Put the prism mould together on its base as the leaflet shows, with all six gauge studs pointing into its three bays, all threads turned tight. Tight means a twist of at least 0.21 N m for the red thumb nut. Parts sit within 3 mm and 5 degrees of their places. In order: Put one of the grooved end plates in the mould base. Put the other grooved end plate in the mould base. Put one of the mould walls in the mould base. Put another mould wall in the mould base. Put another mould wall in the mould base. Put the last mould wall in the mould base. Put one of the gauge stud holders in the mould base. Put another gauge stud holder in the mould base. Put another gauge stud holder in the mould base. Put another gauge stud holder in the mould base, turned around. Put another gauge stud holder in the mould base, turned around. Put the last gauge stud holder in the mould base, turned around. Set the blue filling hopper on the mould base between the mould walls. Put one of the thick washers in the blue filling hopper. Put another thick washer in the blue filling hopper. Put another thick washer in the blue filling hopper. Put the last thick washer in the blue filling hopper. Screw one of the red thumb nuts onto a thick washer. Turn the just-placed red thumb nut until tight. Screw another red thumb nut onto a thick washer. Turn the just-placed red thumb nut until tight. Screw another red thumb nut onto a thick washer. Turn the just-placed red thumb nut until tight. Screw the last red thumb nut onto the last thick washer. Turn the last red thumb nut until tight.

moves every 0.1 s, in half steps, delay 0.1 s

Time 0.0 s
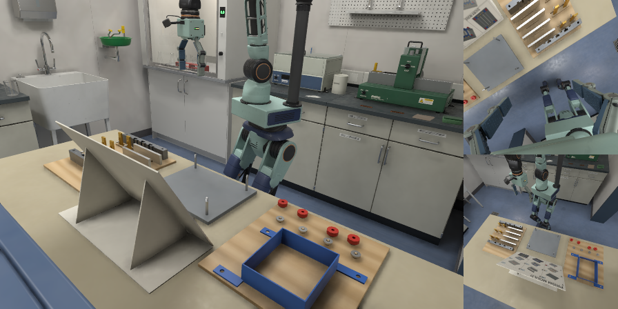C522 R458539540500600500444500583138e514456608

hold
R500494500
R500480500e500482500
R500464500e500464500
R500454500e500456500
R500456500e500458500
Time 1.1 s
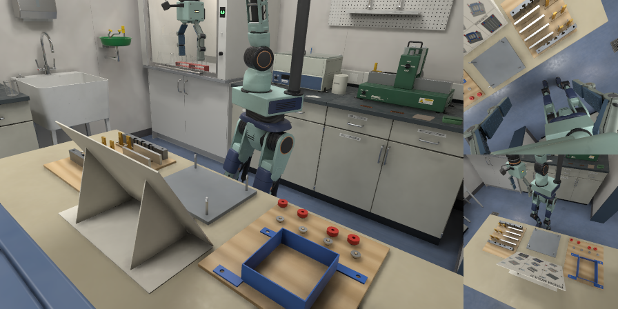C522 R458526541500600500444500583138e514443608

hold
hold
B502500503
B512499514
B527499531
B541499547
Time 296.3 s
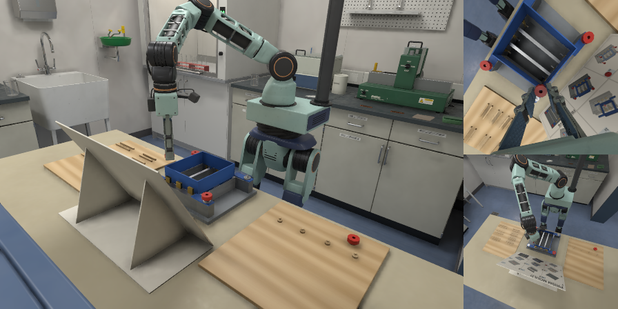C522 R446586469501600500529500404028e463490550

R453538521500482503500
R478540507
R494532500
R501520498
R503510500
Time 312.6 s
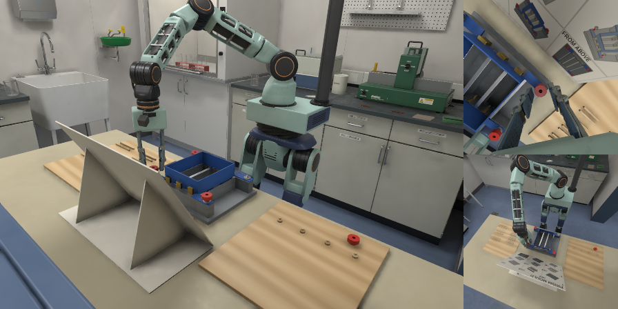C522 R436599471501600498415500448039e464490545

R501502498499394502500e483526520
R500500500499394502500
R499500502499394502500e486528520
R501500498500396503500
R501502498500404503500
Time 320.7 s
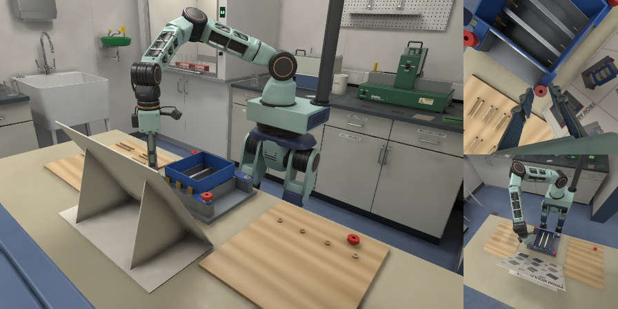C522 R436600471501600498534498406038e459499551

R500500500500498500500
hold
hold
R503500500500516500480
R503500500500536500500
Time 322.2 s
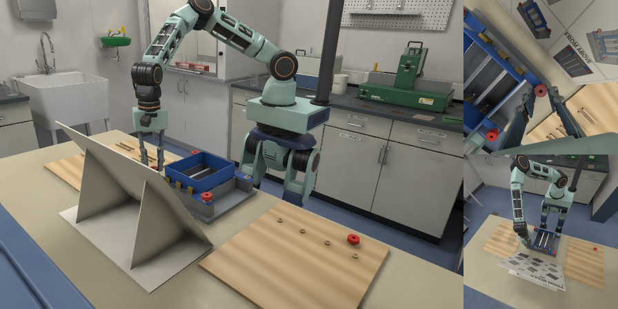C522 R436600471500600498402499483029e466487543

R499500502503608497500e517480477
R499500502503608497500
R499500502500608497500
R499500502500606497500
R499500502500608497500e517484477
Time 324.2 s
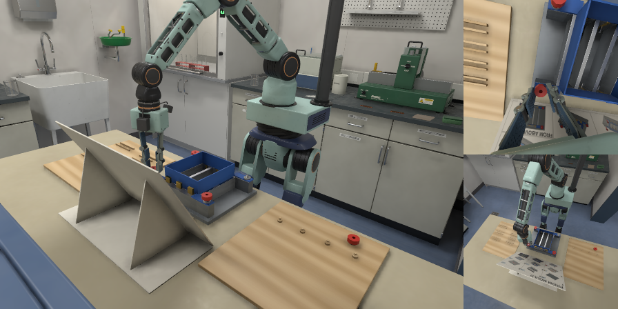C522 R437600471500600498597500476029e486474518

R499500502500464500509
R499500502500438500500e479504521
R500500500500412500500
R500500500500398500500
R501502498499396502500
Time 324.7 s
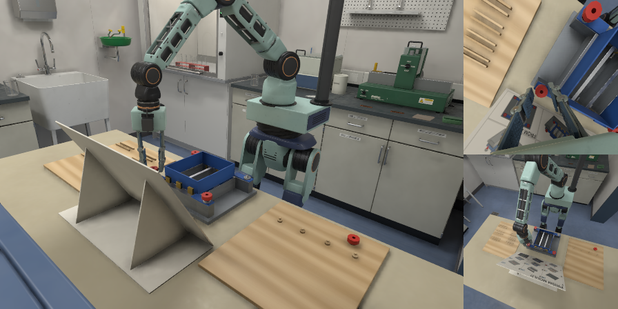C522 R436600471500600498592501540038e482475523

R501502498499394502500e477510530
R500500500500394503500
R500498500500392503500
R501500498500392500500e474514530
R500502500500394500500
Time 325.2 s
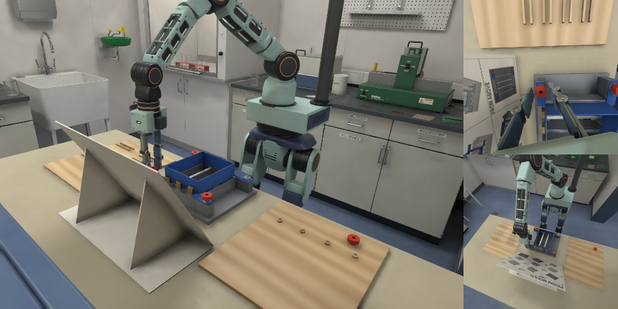C522 R436600471499600498523502597038e476478530

R499500502499394502500
R502500501499394502500e477520530
R500500500499394502500
R498500499499392502500
R500500500500394503500e476522524
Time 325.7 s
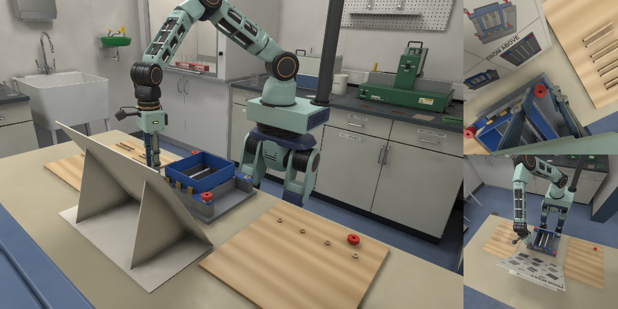C522 R436600471500600497423502563038e470482538

R500500500500392503500
R500502500500394500500
R501502498500394500500
R500500500500394503500e482526521
R500500500500394503500
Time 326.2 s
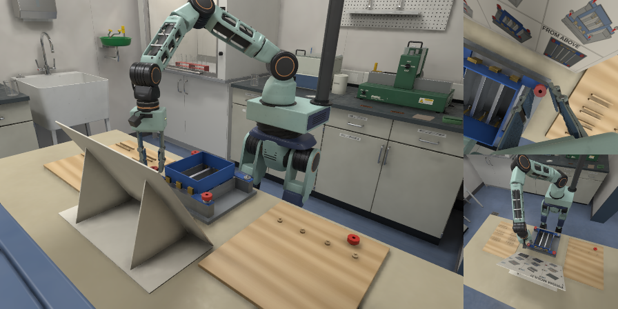C522 R436600471501600498403500477038e464489544

R500500500499394502500
R501500498499392502500
R502500501499394502500e484528518
R500500500499394502500
R497502500500396503500
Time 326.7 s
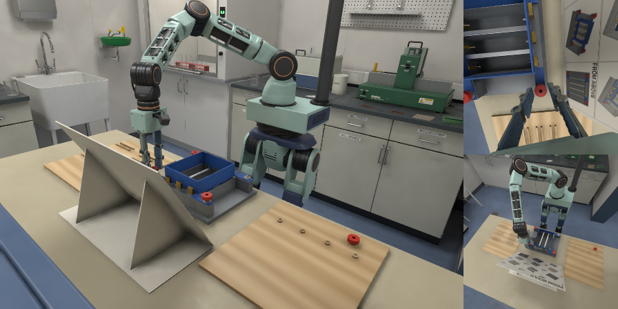C522 R436600471501600498470498405038e460496549

R500502500500406503500e488526511
R501500498499420502500
R500500500500454500500
R500500500500484500500
hold
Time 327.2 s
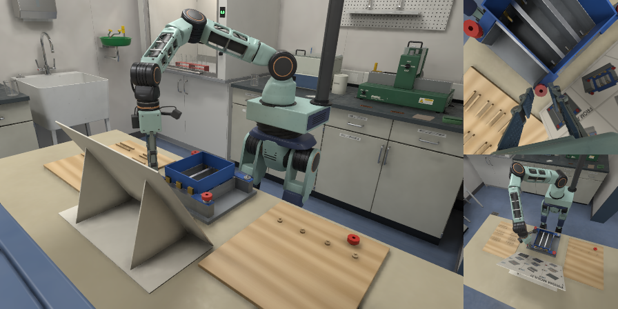C522 R436600471500600498536498407038e458500551

hold
R500500500500516500480
R500500500500534500500
R500500500501560498500
R500500500501584498500e508484491
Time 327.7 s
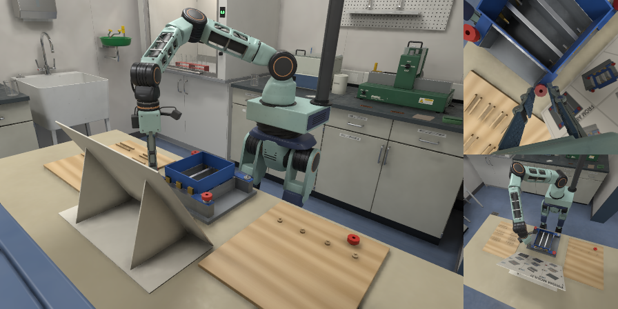C522 R436600471500600498519498402029e459498550

R500500500501598498500
R500500500501598498500
R500500500500576500500
R500500500500548500500e504492495
R500500500501536498500
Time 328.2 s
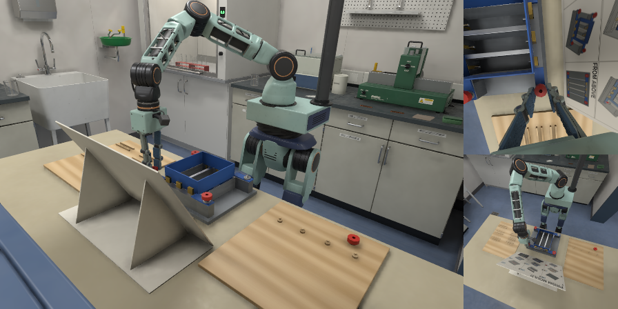C522 R436600471500600498443498418028e462493547

R500500500501534498500
R500500500500534500500
R500500500500538500500
R500500500501564498500
R500500500500590497500e512482486
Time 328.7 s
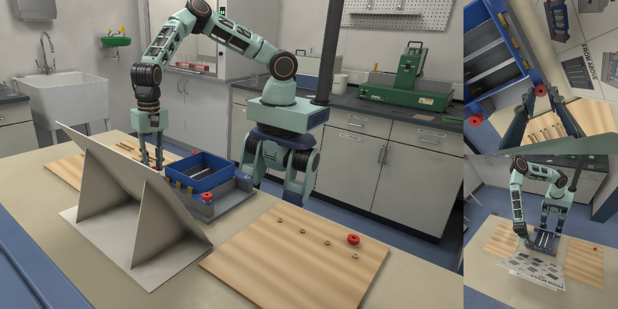C522 R436600471500600498417499444028e464490545

R498500499500602497500
R498500499501604498500
R498500499503604497500e517480477
R498500499501598496500
R497500500500574497500
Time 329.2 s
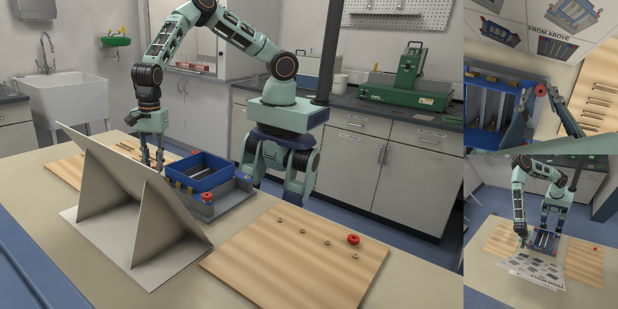C522 R437600471500600498407501536028e468484539

R497500500500548500500
R497498500500538500500
R497498500500534500500
R497498500500534500500e501500496
R497500500500540497500
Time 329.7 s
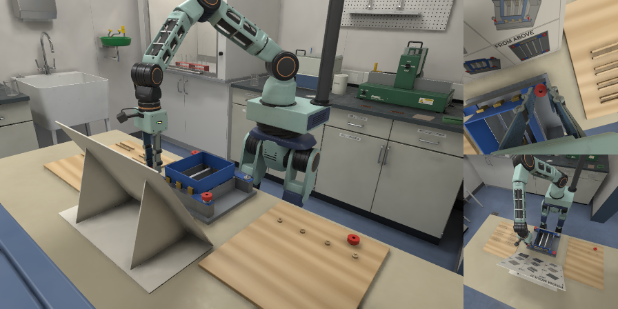C522 R437600471500600498432501573028e470482537

R497500500500562497500
R497500500500584500500
R497500500500572500500
R497500500500550500500
R496498502500536500500
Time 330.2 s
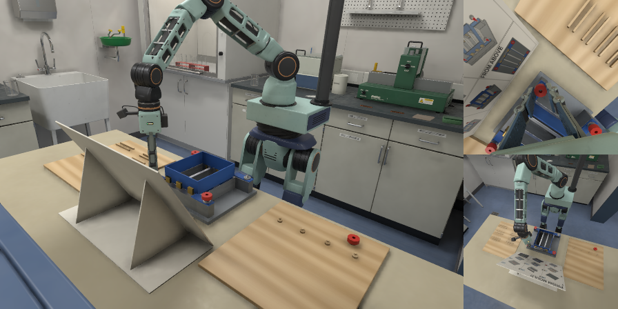C522 R437601471500600498485502599028e474479532

R496498502500534500500
R496498502500534500500
R496498502500536500500e504496495
R496500502500552500500
R496500502500566500500
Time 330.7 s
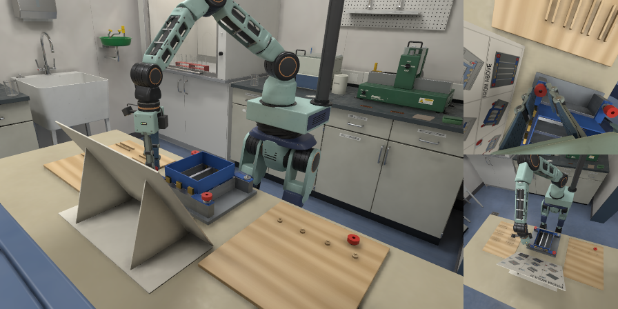C522 R437601471500600498520502598028e476478530

R496500502500552500500
R496500502500532500500
R496498502500520500500
R496498502502518501500
R497498503502518501500
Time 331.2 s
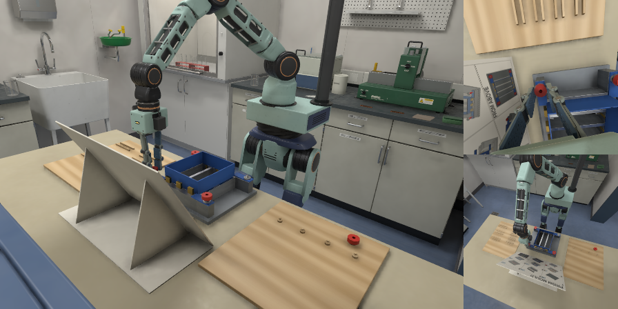C522 R437601471500600498557501582028e478476527

R497498503502520501500
R497498503500518500500
R497498503500516500500
R497498503502516501500e500500500
R499498502502516501500
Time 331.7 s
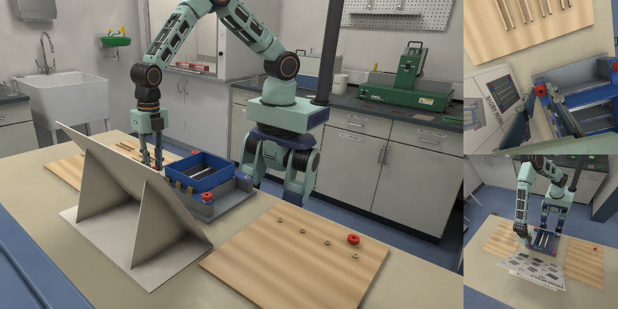C522 R436601471500600498571501571028e479476526

R499498502500516500500
R499498502500518500500
R499498502500530500500
R499498502500540500500
R500500500500500500500
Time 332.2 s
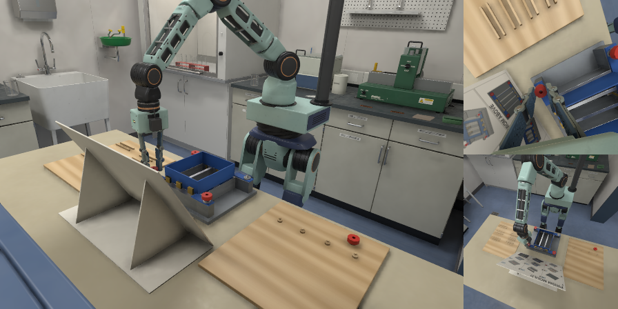C522 R436601471500600498584501555027e481475524

hold
hold
hold
hold
R500500500500502500500
R500500500500520500500
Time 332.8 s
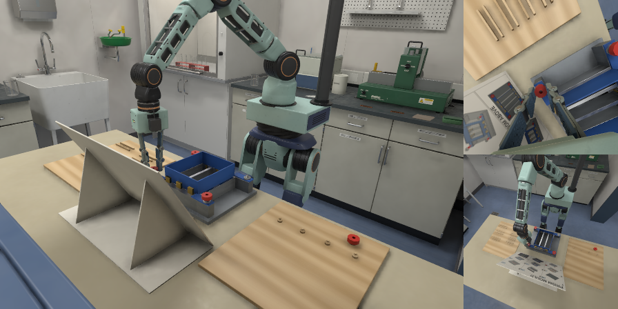C522 R436601471500600498582501557027e480476525

R500500500500538500500
R500500500500528500500
R500500500500512500500
hold
hold
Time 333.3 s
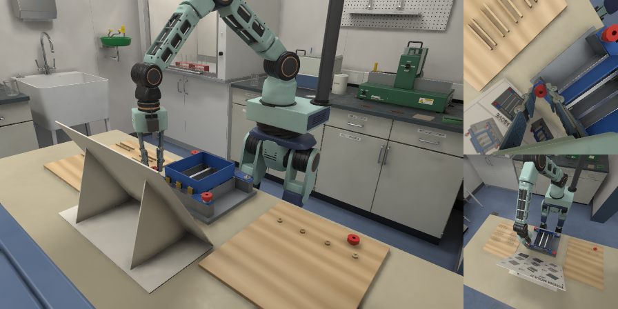C522 R436601471500600498591501542027e482475523

R500500500500514500500
R500500500500524500500
R500500500500518500500
hold
hold
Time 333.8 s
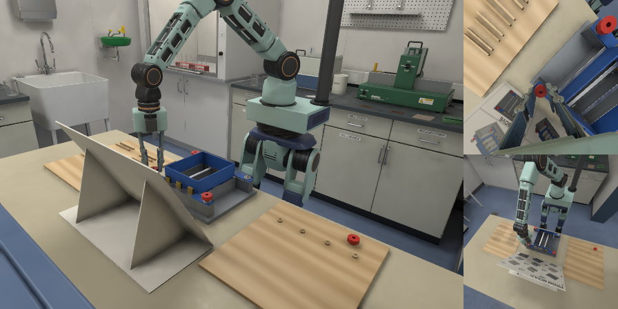C522 R436601471500600498595501532027e482475522

R500500500500502500515
hold
hold
hold
hold
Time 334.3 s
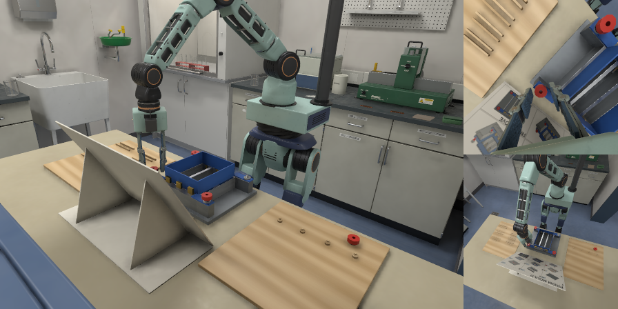C522 R436601471500600498595501531042e482475522

hold
R500478500
R504456498500498500500
R523436491500488500500e524466518
R549432479500474500500e533460517
R581456464502460501500e537466503
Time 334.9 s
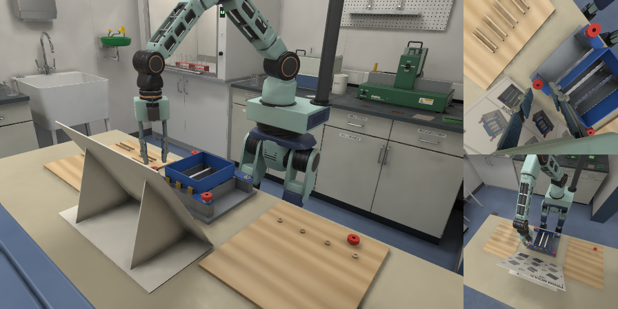C522 R442588469500600498591501541042e488467525

R607486452502448501500
R618500448501440498500
R615500449501440498500
R617500450500442500500
R617500450500442500500
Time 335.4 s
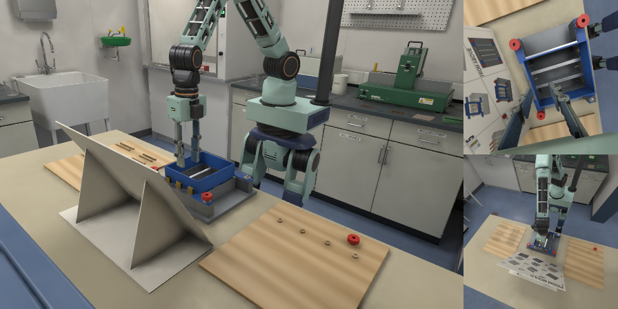C522 R473586455499600498557502582042e498462521

R617500450500440500500e522500474
R617500450500440500500e519506472
R618500449500442500500e522508466
R618500448501442498500
R617500450501442498500
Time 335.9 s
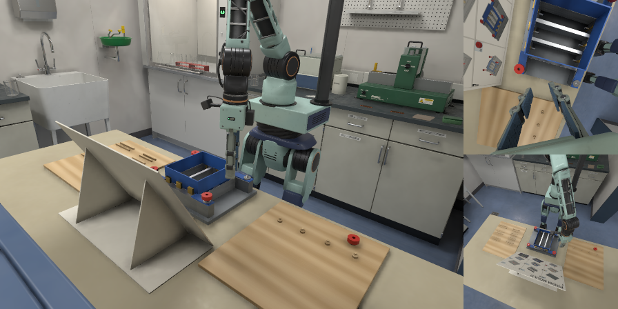C522 R506586441499600499504501600042e505463511

R614502450500442500500
R615500452498442499500
R615500449498442499500e525528453
R618500449500440500500e529536448
R617500450500442500500e534538448
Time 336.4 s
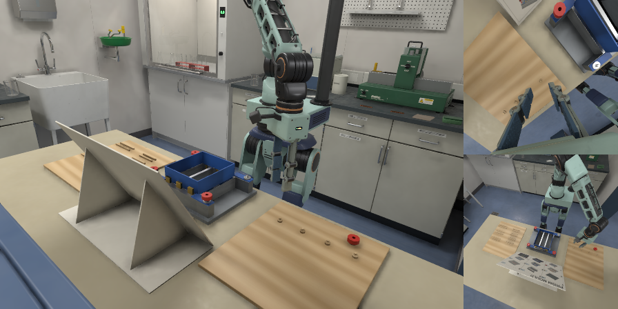C522 R538586427500600499449500586042e514471498

R617500450498442499500e540540447
R617500450498442499500e545546444
R615504449500442500500e553552445
R610512452500444500500e557556446
R587536464498456499500e548556454
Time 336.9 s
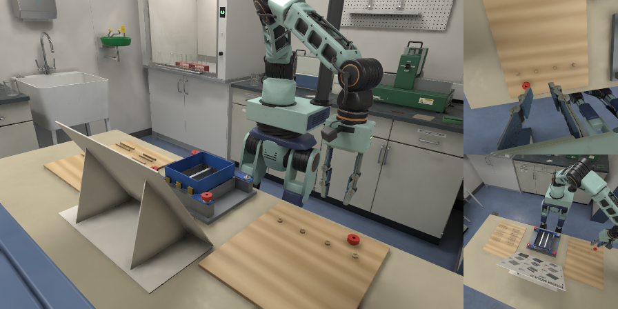C522 R570587413500600500411500546042e527485482

R555558476497472500500e534552466
R527568487497486500500
R510564495498496499500
R501552498
R498538499
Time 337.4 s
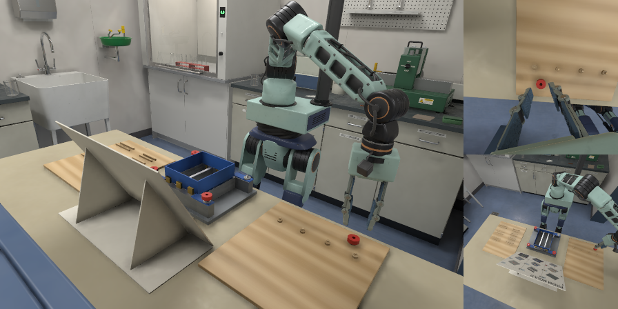C522 R578604409500600500406500533042e533497475

R500522500
R499514502
hold
hold
R500500500
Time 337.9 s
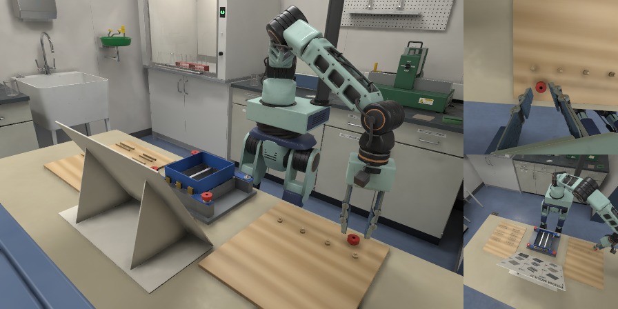C522 R578607409500600499406500534042e533498475

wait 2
R500512500
R500524500
R500526500
R500522500
R500514500
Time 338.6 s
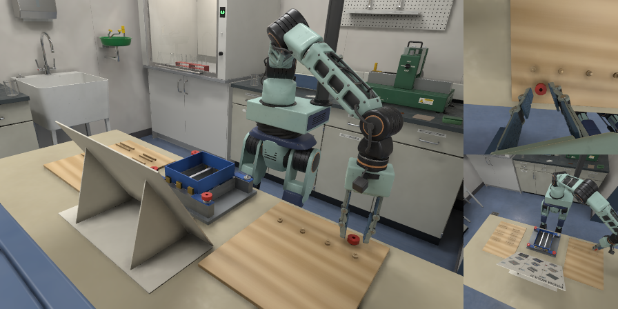C522 R577612409500600499406500534042e534501474

R500508500
R500504500
hold
hold
hold
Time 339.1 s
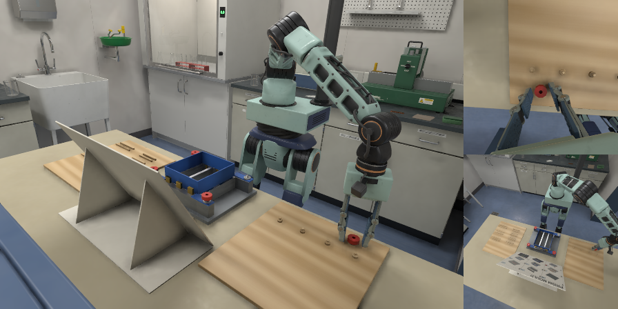C522 R577614409500600499406500534042e534501473

R500500500500498500460
R500500500500498500460
R500500500500500500460
hold
hold
hold
